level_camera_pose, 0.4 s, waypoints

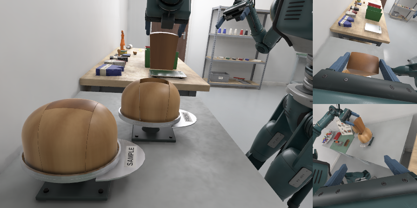R 325 -47 1010, -48 56 -67, -61 34 72, 110. L 24 10 680, -3 57 82, 100 0 4, 86. Base. Camera 326, 2 34 94, 100 -7 0
R581488502452556433439534572110 L506502420497557582600500504086 B500500500

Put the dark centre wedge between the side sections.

L501505408494557582600501507076
